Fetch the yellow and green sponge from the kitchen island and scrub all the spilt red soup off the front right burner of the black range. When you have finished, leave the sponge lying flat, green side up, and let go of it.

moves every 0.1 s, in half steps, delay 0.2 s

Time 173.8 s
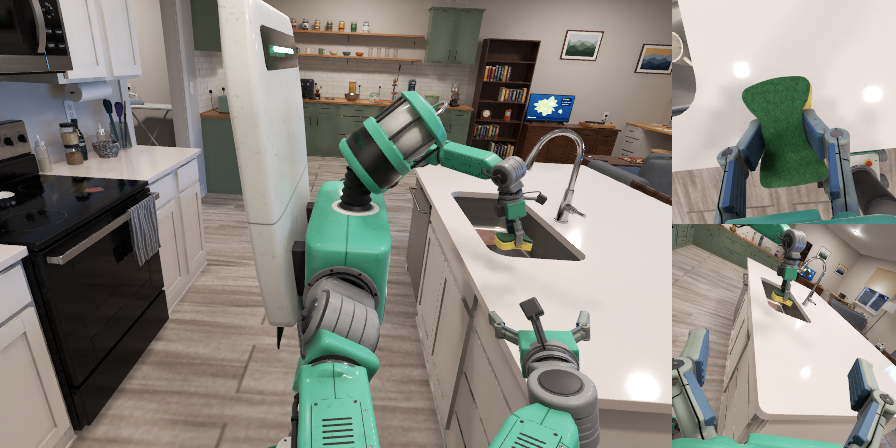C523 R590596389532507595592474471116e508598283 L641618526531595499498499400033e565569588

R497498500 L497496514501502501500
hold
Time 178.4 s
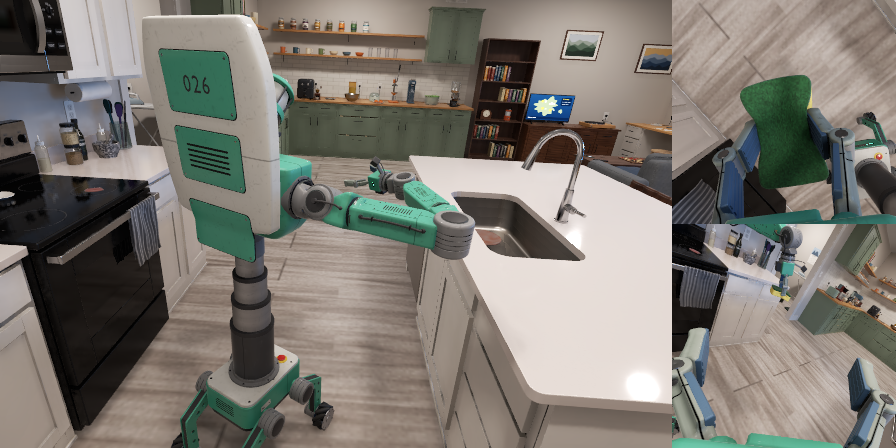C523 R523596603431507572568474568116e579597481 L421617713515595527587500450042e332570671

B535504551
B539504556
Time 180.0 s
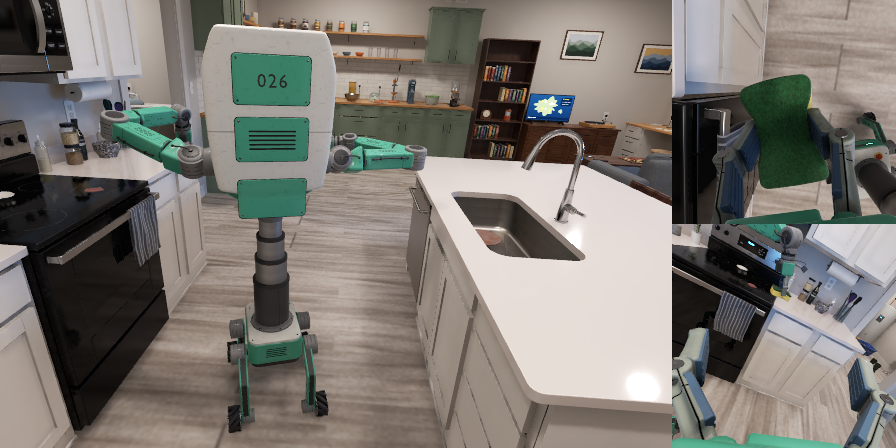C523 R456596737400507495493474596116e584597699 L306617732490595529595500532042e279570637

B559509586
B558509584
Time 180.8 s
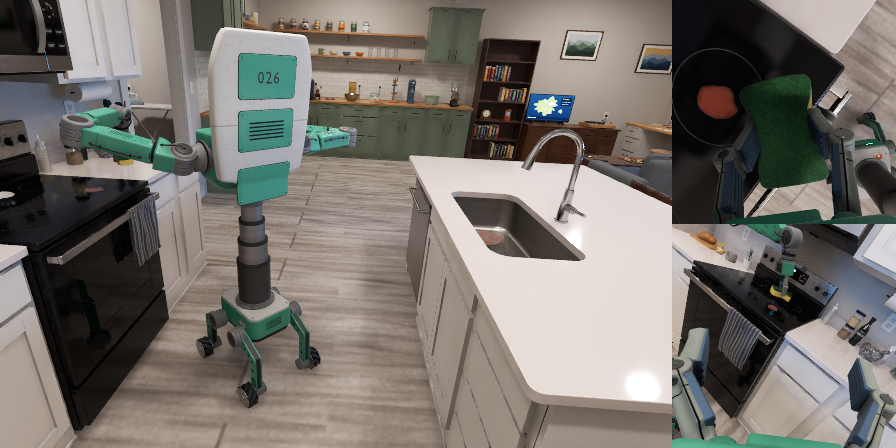C523 R375596774415507448449474582116e506597801 L245617699477595521568500573042e266570602

B544506564
B541505560
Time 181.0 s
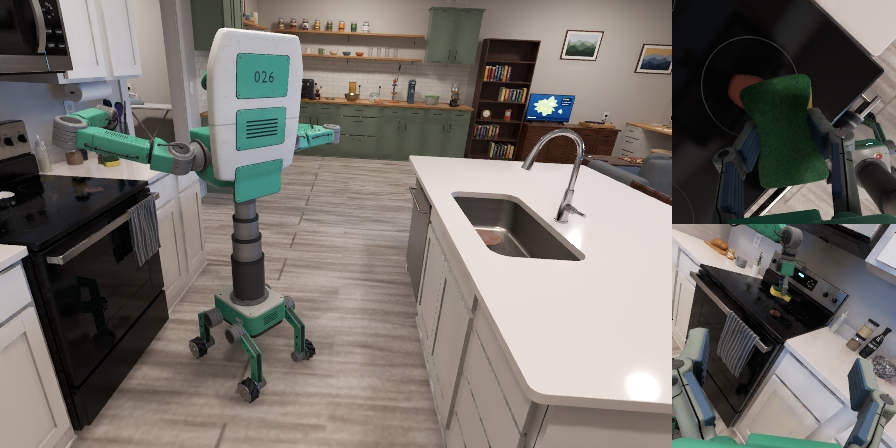C523 R357596776420507440440474576116e484597817 L235617688475595519560500580042e266570595

B538505556
B535505550
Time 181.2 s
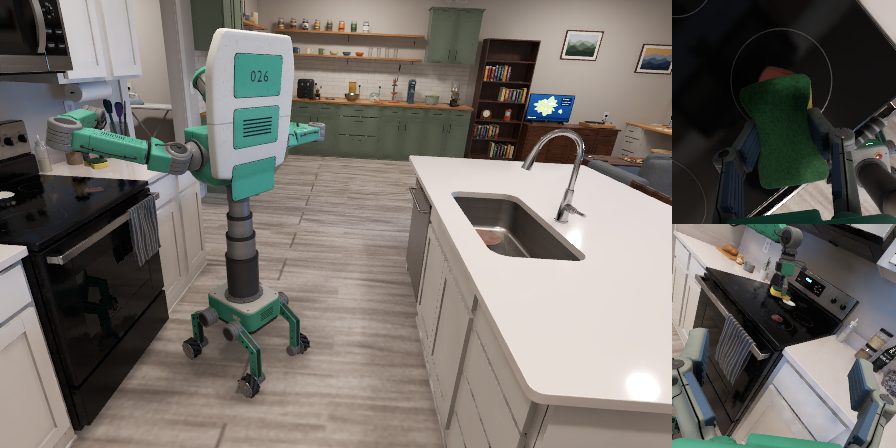C523 R340596777426507433434474570116e463597829 L227617678474595516553500585042e266570588

B531504545
B527503540
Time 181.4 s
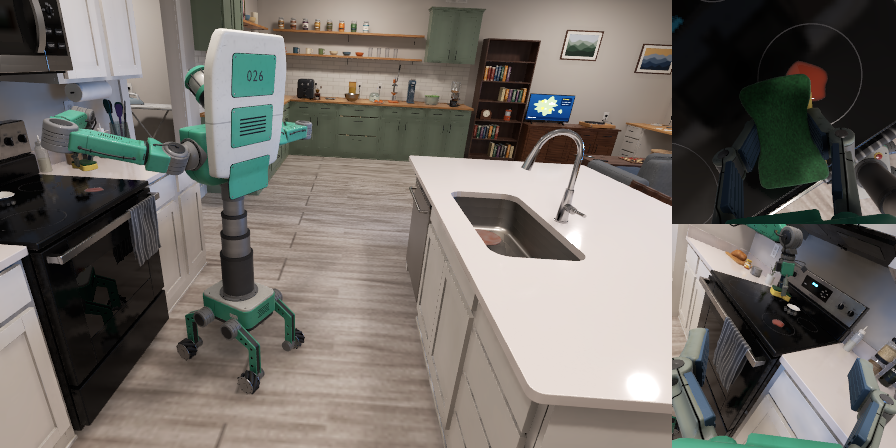C523 R326596776431507428429474565116e445597838 L221617669473595514546500589042e267570582

B524502534
B520502528
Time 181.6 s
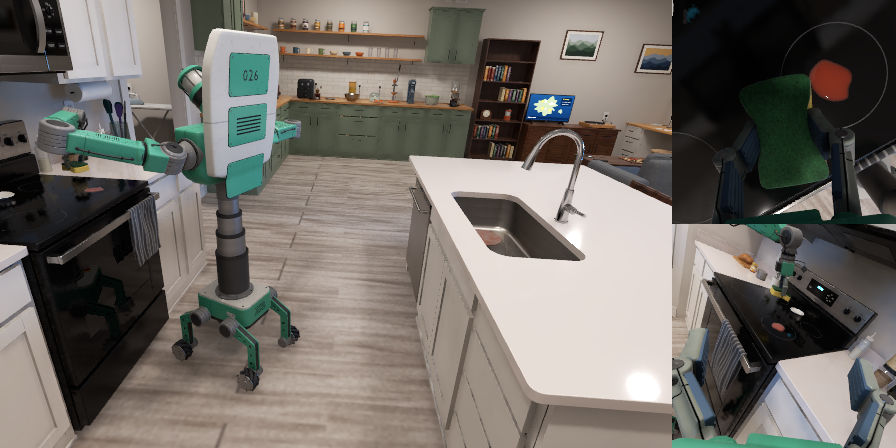C523 R315596775436507423425474561116e430597844 L216617661472595513540500591042e268570578

B516502523
B511501517
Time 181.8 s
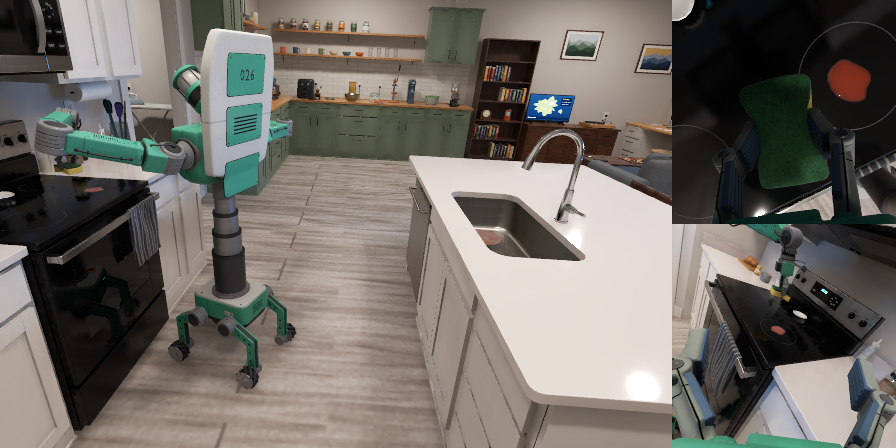C523 R307596773439507421422474557116e419597847 L213617656471595511536500593042e269570574

B507501511
hold
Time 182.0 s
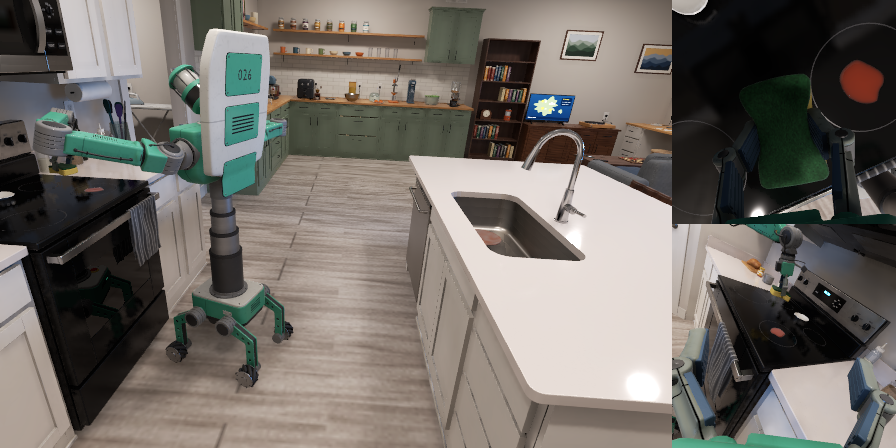C523 R302596772442507419421474555116e412597849 L212617652471595511534500594042e269570572

hold
hold
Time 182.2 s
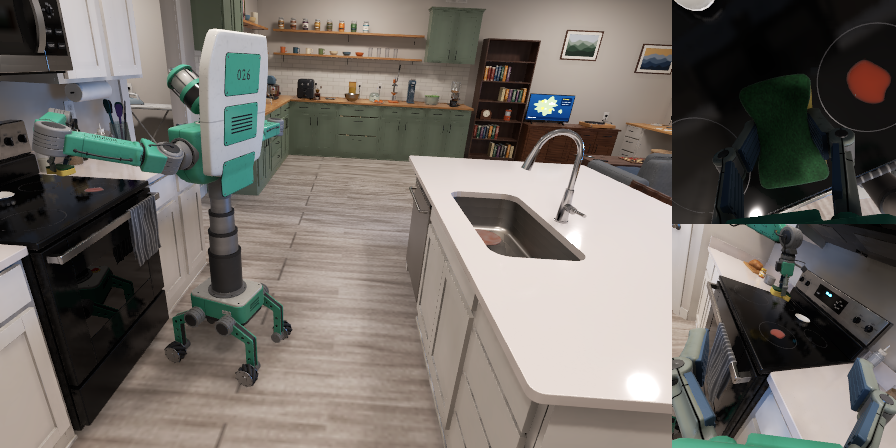C523 R301596772442507419420474554116e410597850 L211617651471595510533500594042e269570572

hold
hold
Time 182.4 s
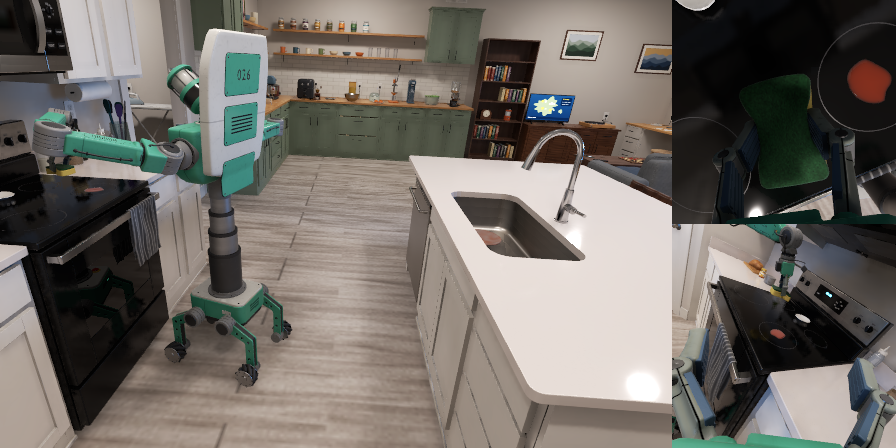C523 R301596772442507419420474554116e410597850 L212617651471595510533500594042e269570572

hold
hold
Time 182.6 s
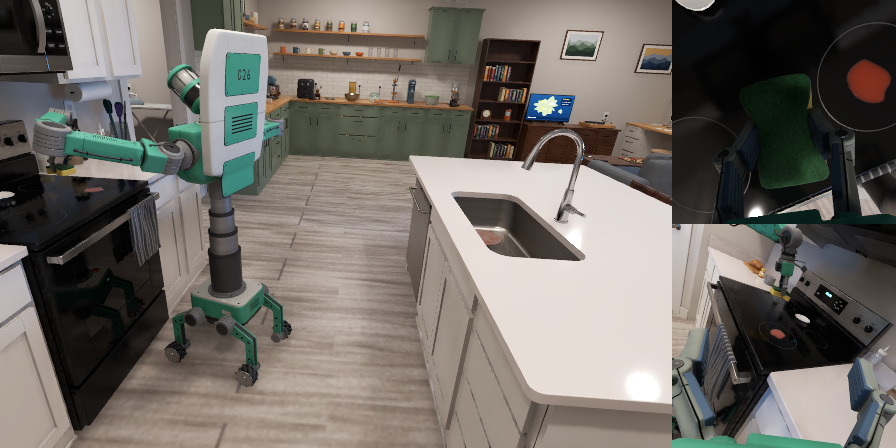C523 R301596772442507419420474555116e410597850 L211617651471595510533500594042e269570572

L507514521
L511534545501498501500
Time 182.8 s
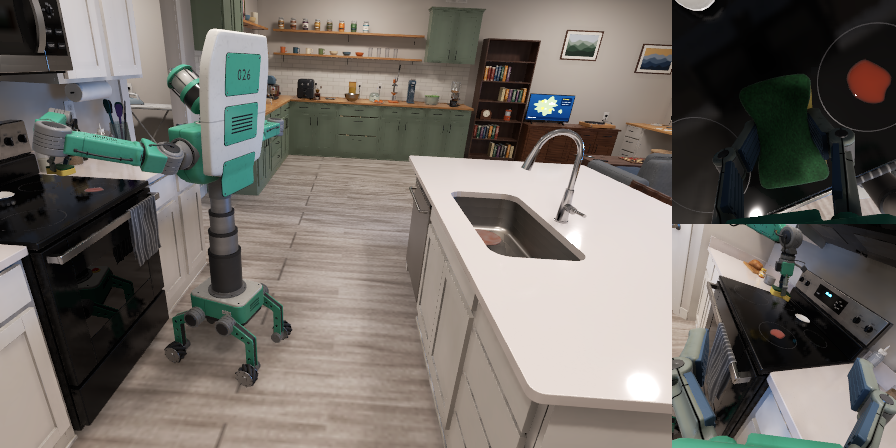C523 R301596772442507419420474555116e410597850 L212617651471595510533500594042e269570572

L512554564500498503500
L512564569501498504500
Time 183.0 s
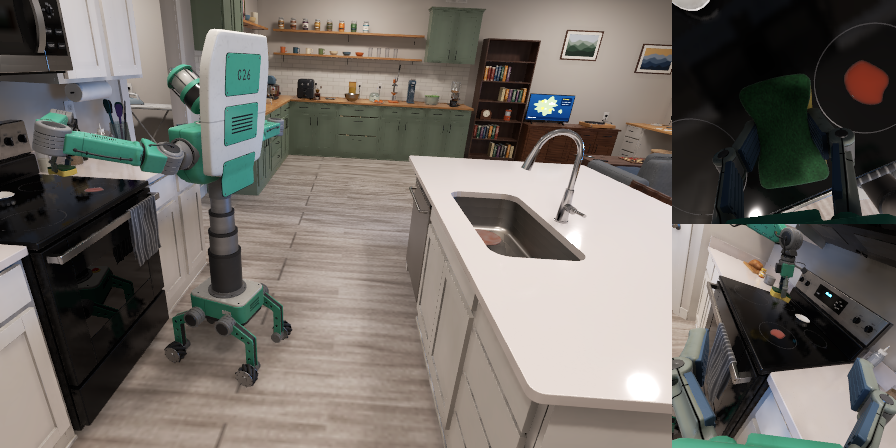C523 R301596772442507419420474555116e410597850 L212621656471595510533500595042e267570575

L515572569501498504500
L515576564501498504500
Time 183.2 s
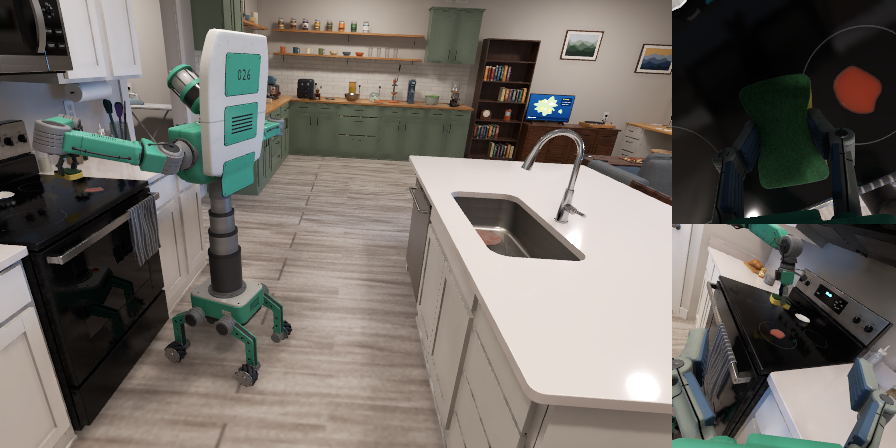C523 R301596772442507419420474555116e410597850 L213628663469595510532500595042e264570580

L512570550
L510560535
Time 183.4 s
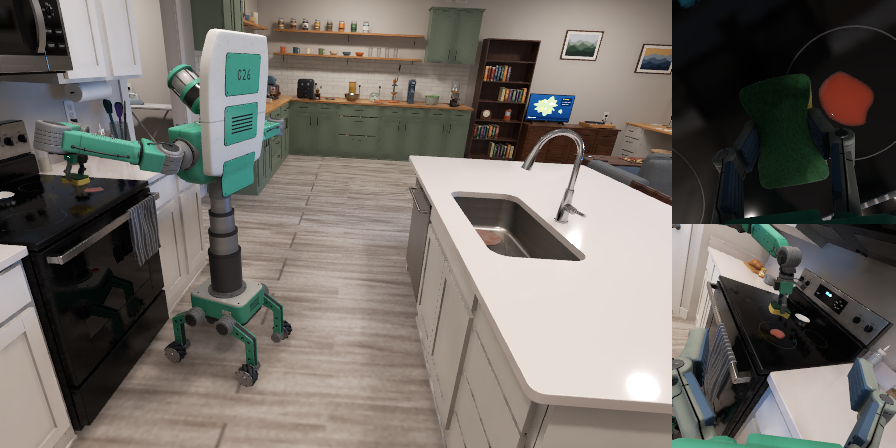C523 R301596772442507419420474555116e410597850 L215636671468594510531501595042e260572586

L507548524
L504538518e486524520
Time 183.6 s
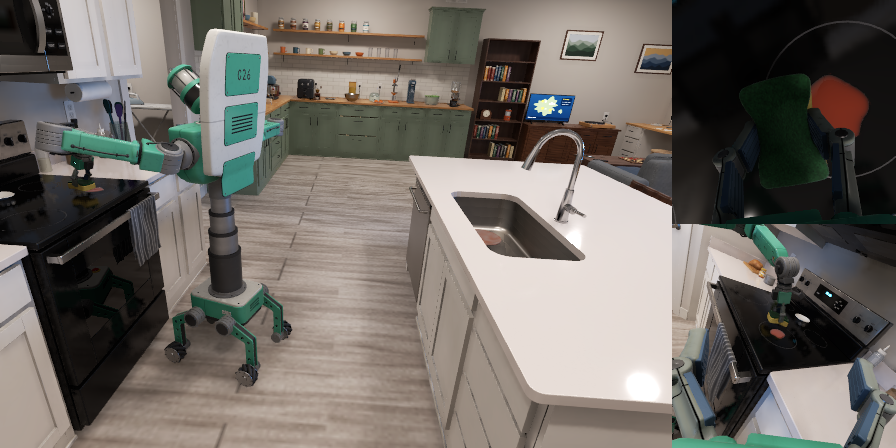C523 R301596772442507419420474555116e410597850 L216643675468594510531501595042e257573590

L494520531
L491508551
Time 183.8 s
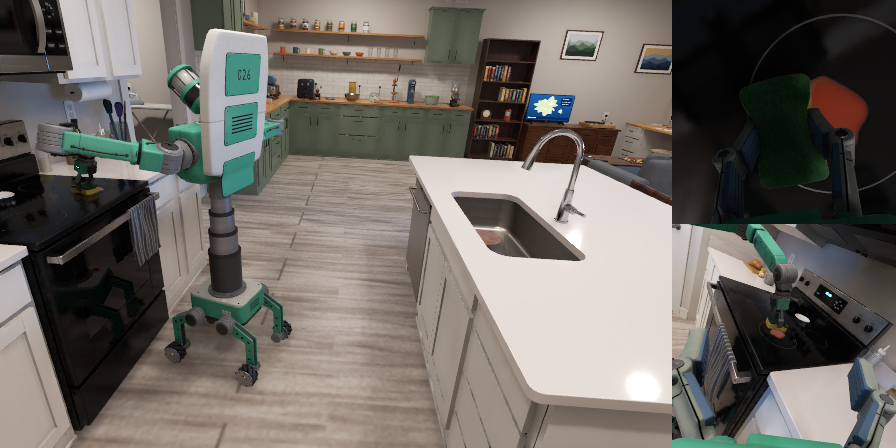C523 R301596772442507419420474555116e410597850 L216648677468594510531501595042e256576593

L504504575
L523502586
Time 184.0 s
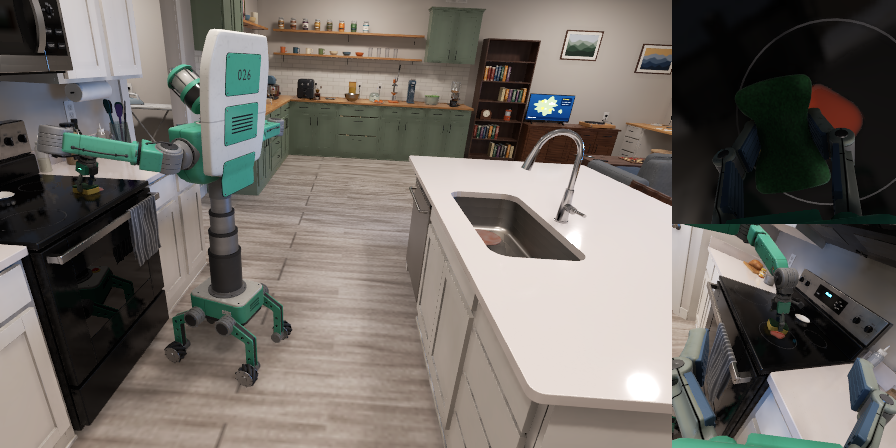C523 R301596772442507419420474555116e410597850 L215648682467594510531501595042e254576598

L542500574
L549500544
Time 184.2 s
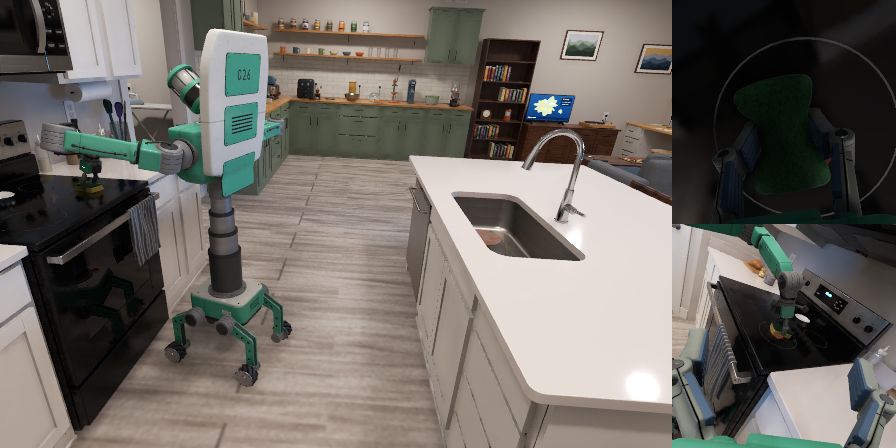C523 R301596772442507419420474555116e410597850 L216649691468594510531501595042e252575606

L540500498
L526502455503500500500
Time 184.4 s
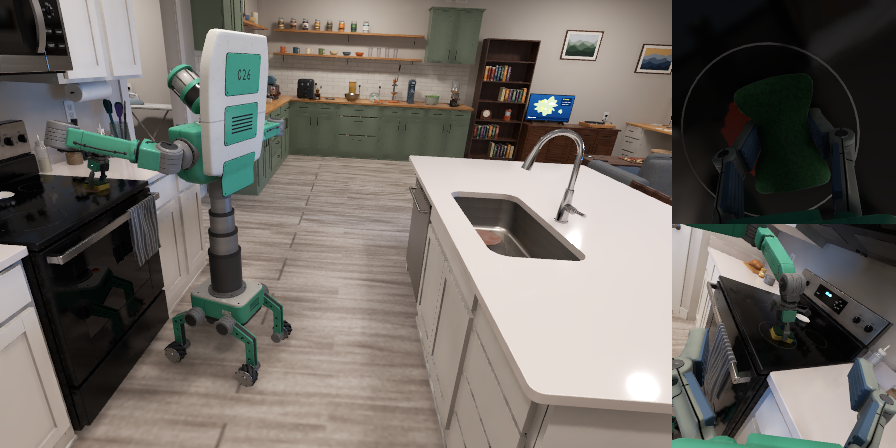C523 R301596772442507419420474555116e410597850 L221648697467594510531501595042e251574611

L499502419
L480502405
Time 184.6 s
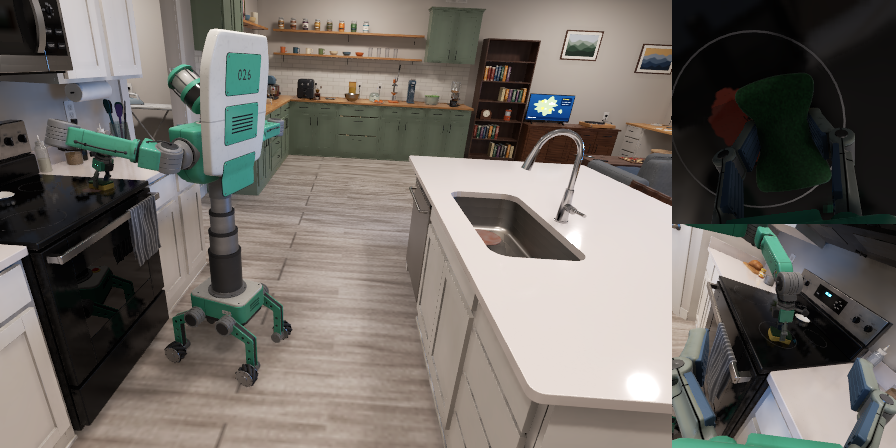C523 R301596773442507419420474555116e410597850 L224648694467594510531500595042e252574607

L463502419e516516437
L454502447
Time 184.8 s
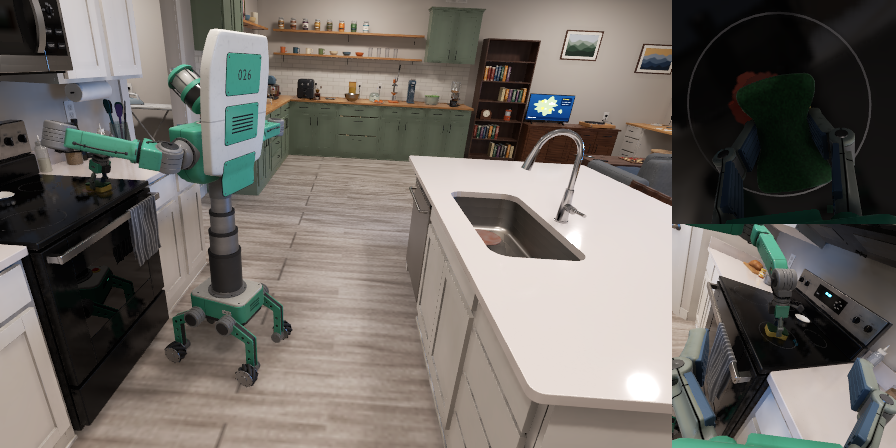C523 R301596772442507419420474555116e410597850 L222648685467594511531499595042e254574598

L462502495
L477500539
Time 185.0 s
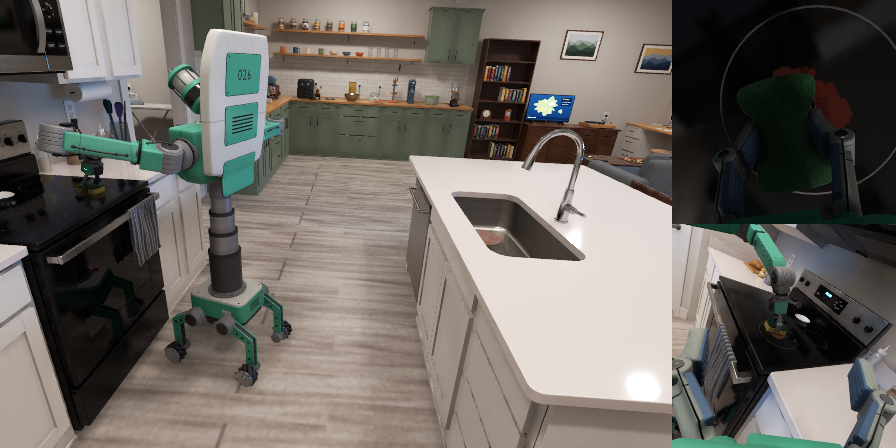C523 R301596772442507419420474555116e410597850 L218649679467594512531499595042e256576593

L502500574
L523500586
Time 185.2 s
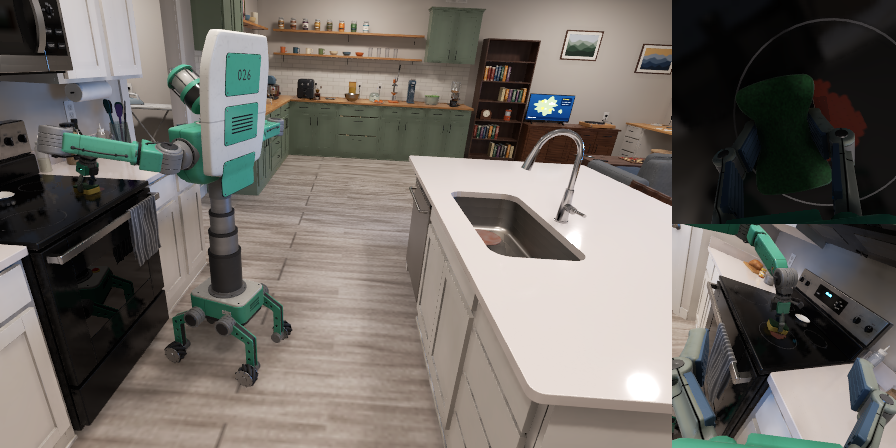C523 R301596772442507419420474555116e410597850 L215649682467594511531499595042e254576597

L540500572
L549500544500500500500
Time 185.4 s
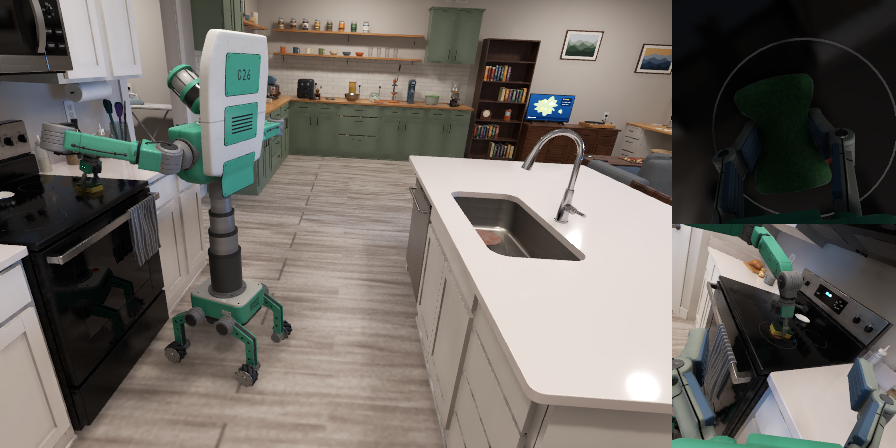C523 R301596772442507419420474555116e410597850 L217649692467594511531500595042e252575606

L541500496
L526502455
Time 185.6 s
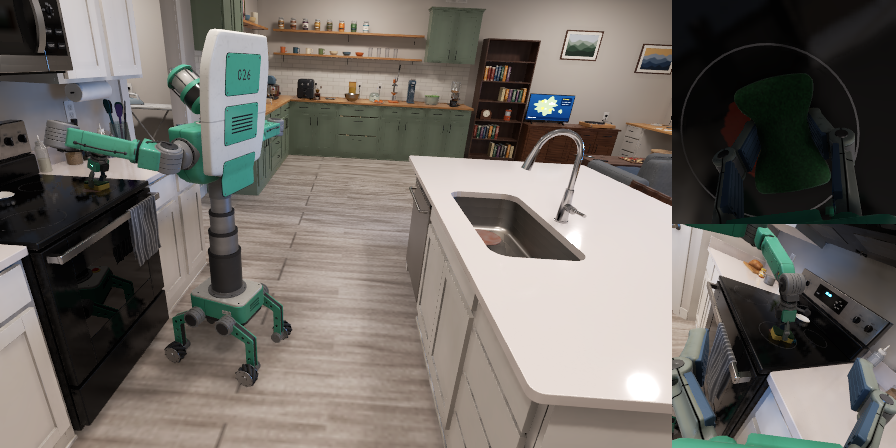C523 R301596772442507419420474555116e410597850 L221649697467594510530500595042e251574611

L499502419
L480502405e519512417
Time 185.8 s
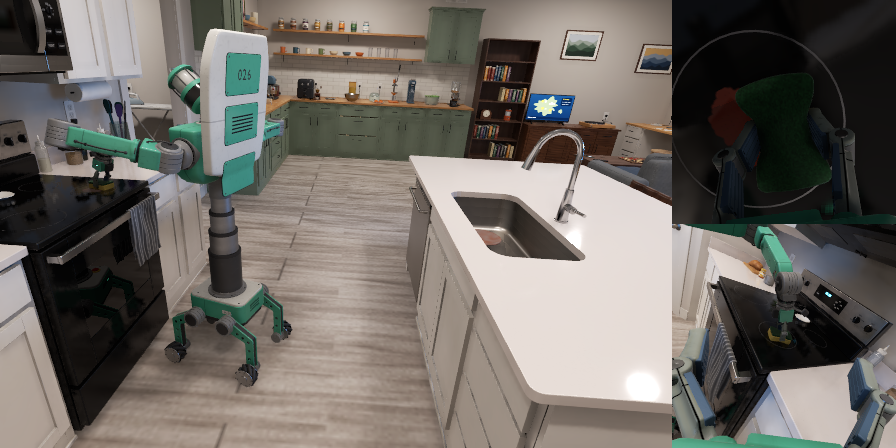C523 R301596773442507419420474555116e410597850 L224648694467594511531500595042e252574607

L463502419e515520438
L455502449e507514468
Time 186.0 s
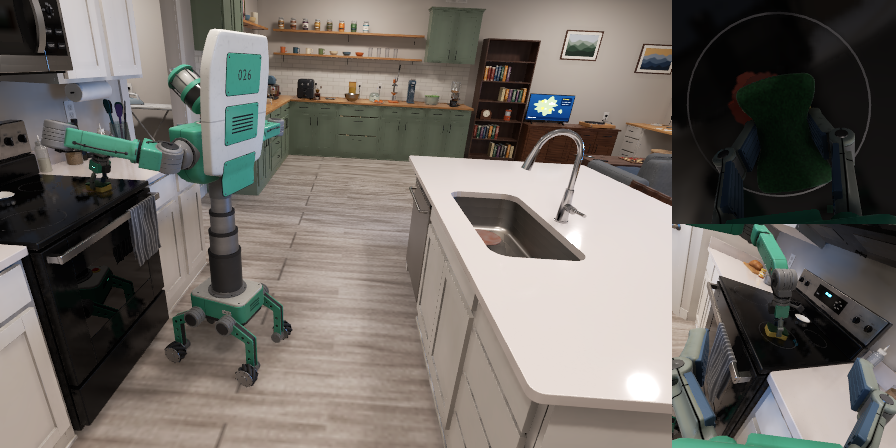C523 R301596772442507419420474555116e410597850 L222648685467594511531500595042e254574598

L462502495
L476502538
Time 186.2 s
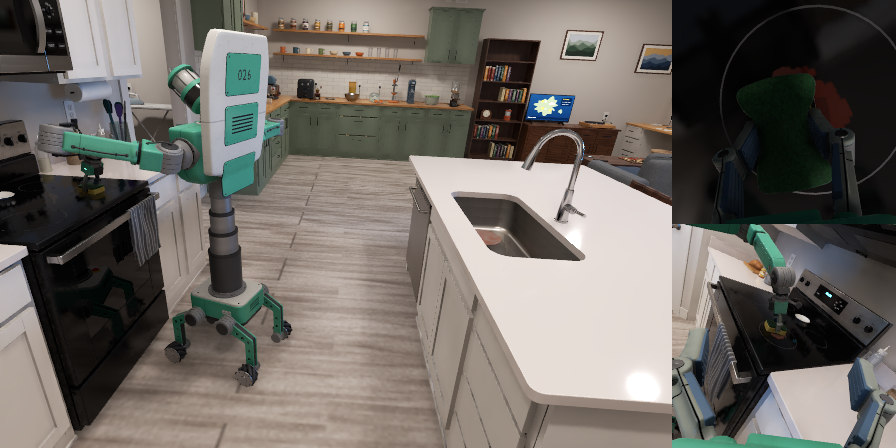C523 R301596772442507419420474555116e410597850 L218649679467594511531499595042e255576593

L501500572
L523500586
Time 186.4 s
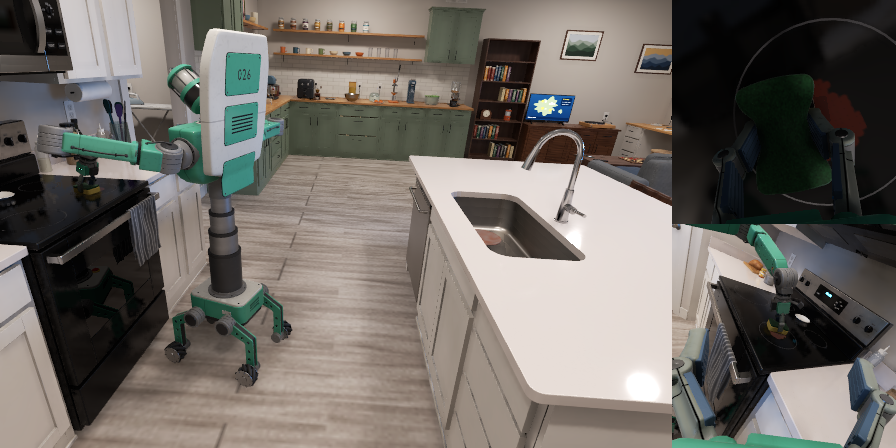C523 R301596772442507419420474555116e410597850 L215649682467594511531500595042e254576597

L542500574
L548496551
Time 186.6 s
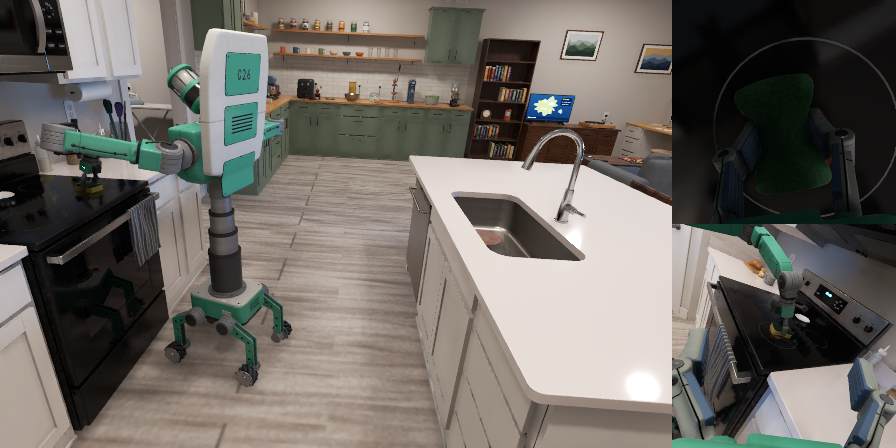C523 R301596772442507419420474555116e410597850 L216649691467594510531500595042e252575606

L536474531
L524450524
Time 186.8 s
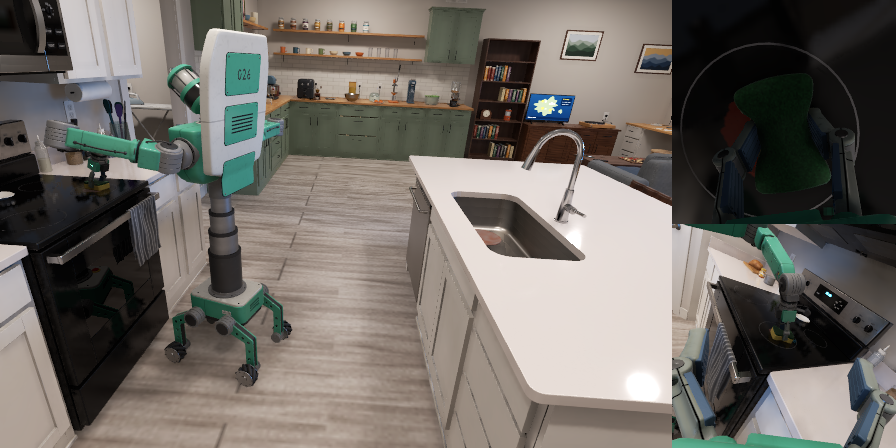C523 R301596772442507419420474555116e410597850 L221648698467594510530500595042e251574611

L522430534
L531422551501500501500
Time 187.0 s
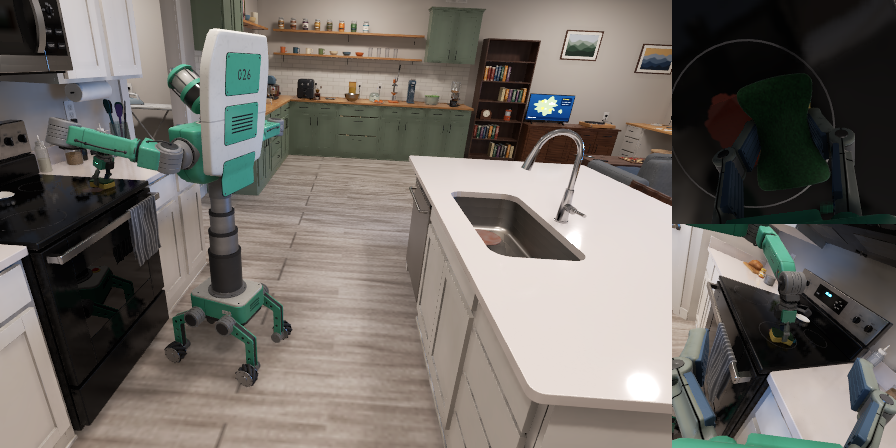C523 R301596772442507419420474555116e410597850 L224644701467594510531500595042e252571613

L543432567e505472562
L549446575
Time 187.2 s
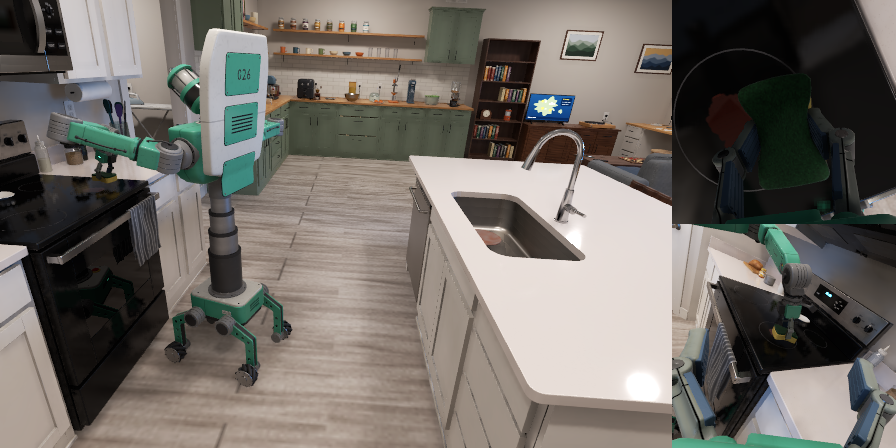C523 R301596772442507419420474555116e410597850 L227636706467594511531500595042e252567617

L547466571
L542478560500500503500
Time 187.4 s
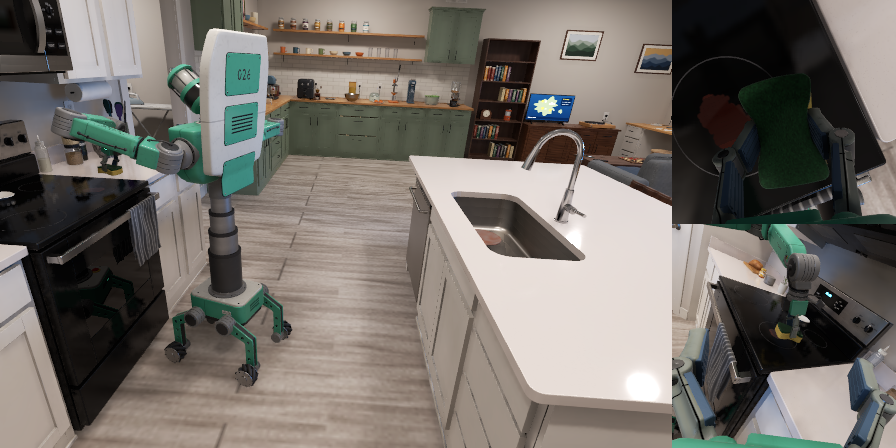C523 R301596772442507419420474555116e410597850 L232630714467594511531500595042e253564625

L527488533
L508494509
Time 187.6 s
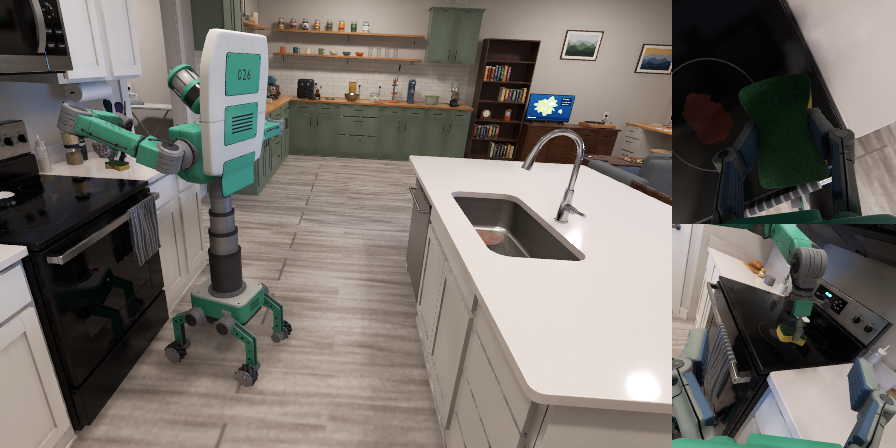C523 R301596772442507419420474555116e410597850 L236628721466594510531500595042e254562632

hold
hold
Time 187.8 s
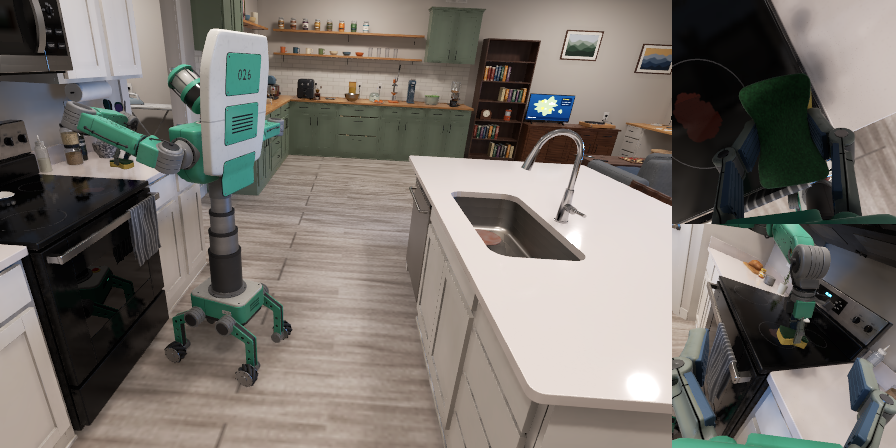C523 R301596772442507419420474555116e410597850 L238627723465593510531501595042e254562633

L501498496
hold
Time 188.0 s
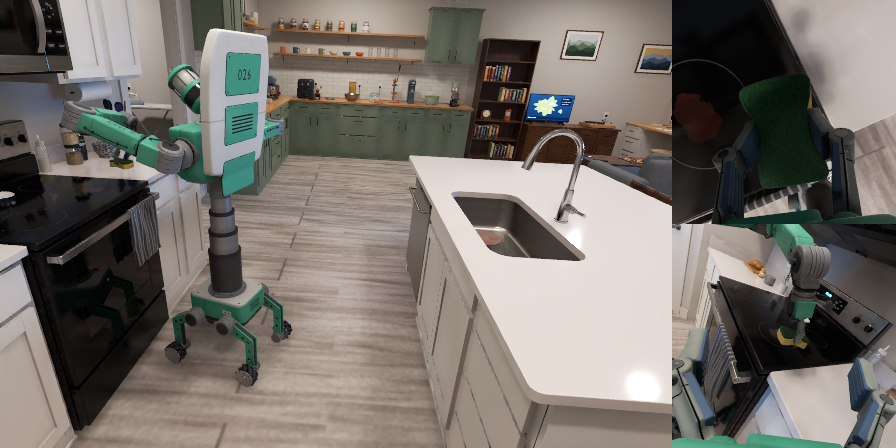C523 R301596772442507419420474555116e410597850 L237628723466593511531500595042e254562633

hold
hold
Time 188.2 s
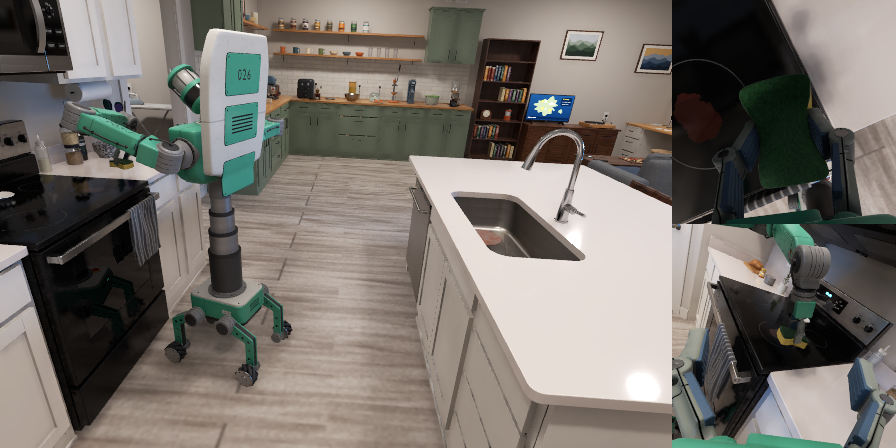C523 R301596772442507419420474555116e410597850 L237628723466593511531500595042e254562633

L501496496
hold
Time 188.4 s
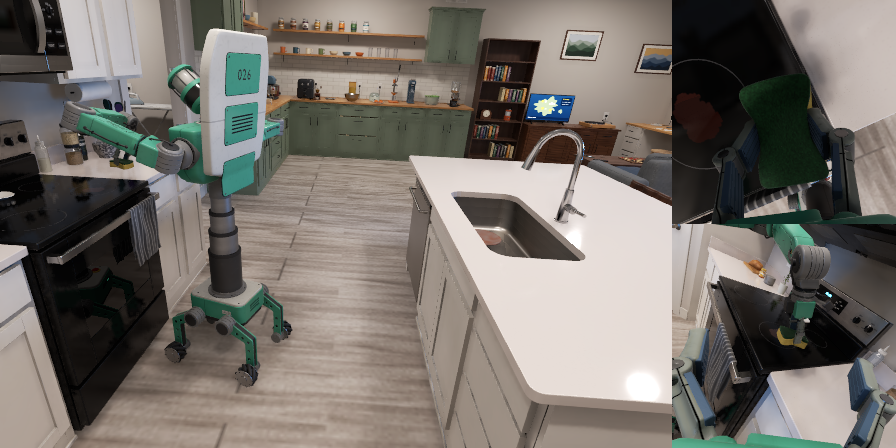C523 R301596772442507419420474555116e410597850 L237628723466593511531500595042e254562633

hold
hold
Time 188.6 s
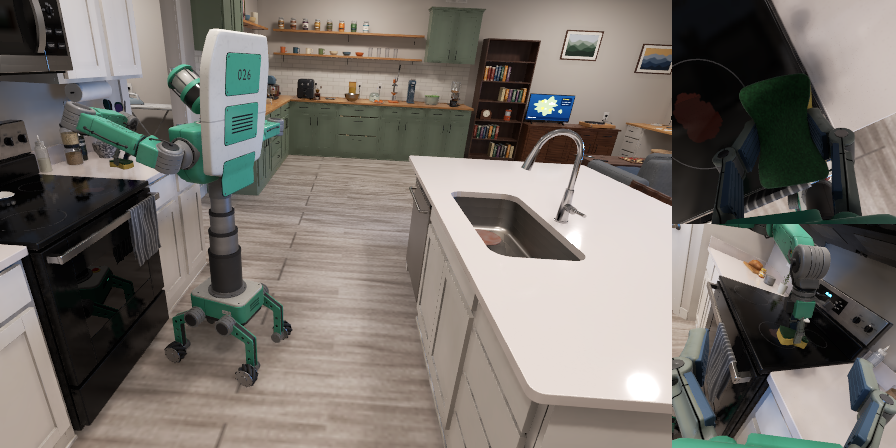C523 R301596772442507419420474555116e410597850 L237628723466593511531500595042e254562633

L498502521501506499500
L495506549501512499500
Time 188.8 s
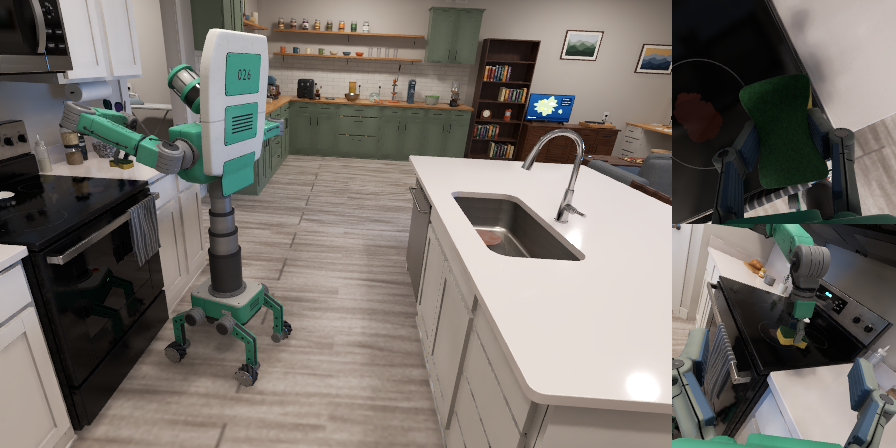C523 R301596772442507419420474555116e410597850 L237628723466593511531500595042e254562633

L492514572499518499500
L492518583499520499500
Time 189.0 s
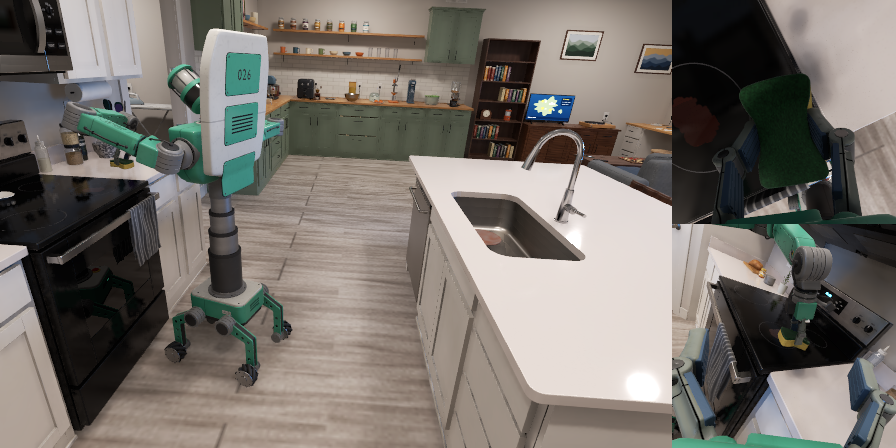C523 R301596772442507419420474555116e410597850 L237629728467594512535500594042e254563637

L492528583501520499500
L492536578503520500500
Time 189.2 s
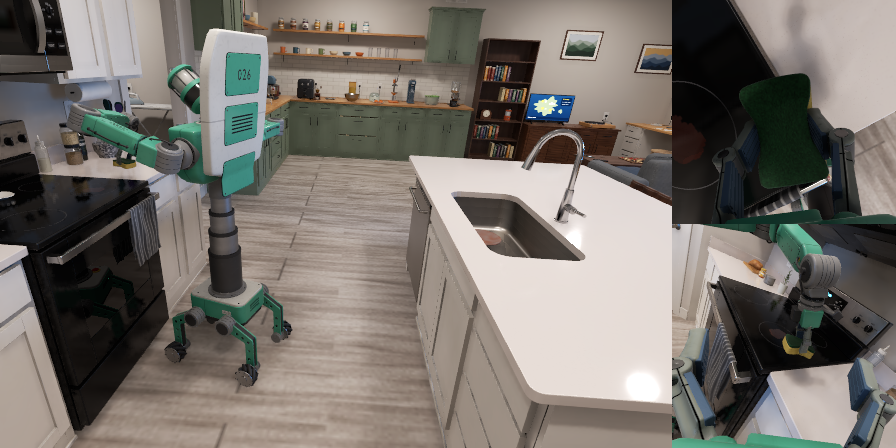C523 R301596772442507419420474555116e410597850 L235631737469594514541501591042e255566645

L494544565501516501500
L495550552500512500500
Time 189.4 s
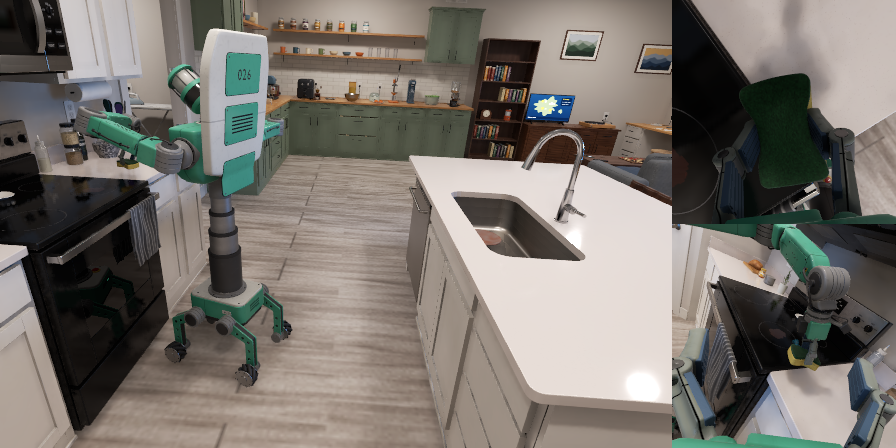C523 R301596772442507419420474555116e410597850 L234635746470594516548500588042e255570652

L498550533
L500544517
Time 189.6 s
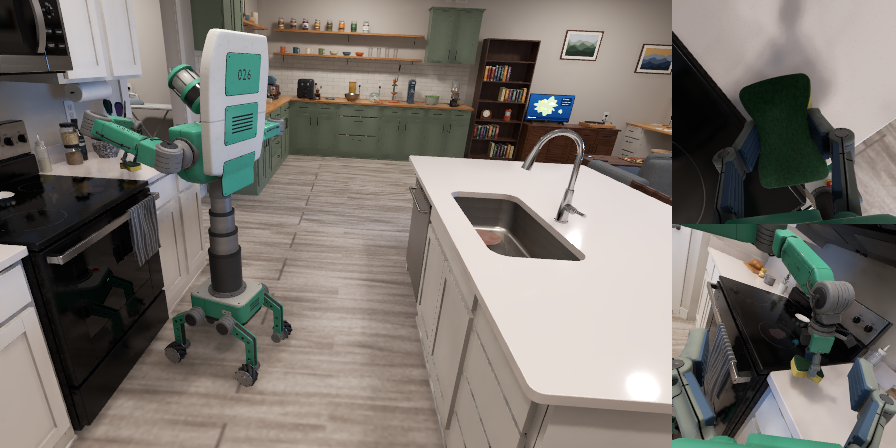C523 R301596772442507419420474555116e410597850 L234640752471594517552500586042e256575659

L500536506
L500528500503500500540
